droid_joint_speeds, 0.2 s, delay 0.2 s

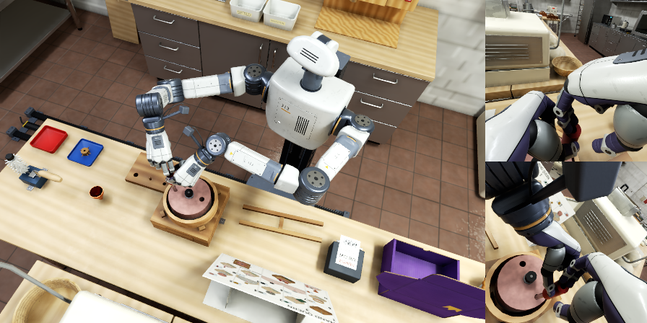R joints 81 49 -43 91 89 -93 -8, 573 -256 1161, 0 0 -100, 68 73 0, 30, tips 15 25 125, 24 69 125, 6 70 125, -10 40 65, -22 39 59. L joints 98 -2 -85 80 53 -66 119, 591 -238 1129, 13 -66 -74, -97 -22 3, 14, tips 15 -23 124, 16 -59 125, 6 -45 63, -10 -43 56, -22 -42 51. Torso joints 677. Base. Camera 937 243 2134, -46 -26 -85, -55 83 4

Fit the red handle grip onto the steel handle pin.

[-0.01, 0.01, 0.01, 0.00, 0.01, 0.00, -0.01, 0.69, 0.000, 0.000, 0.000, 0.000, 0.000, 0.000, 0.000, 0.000, 0.000, 0.000, 0.000, 0.000, 0.000, 0.000, 0.000, 0.00, 0.00, 0.00, 0.00, 0.00, 0.00, 0.00, 1.00, 0.000, 0.000, 0.000, 0.000, 0.000, 0.000, 0.000, 0.000, 0.000, 0.000, 0.000, 0.000, 0.000, 0.000, 0.000, 0.000, 0.000, 0.000, 0.00]
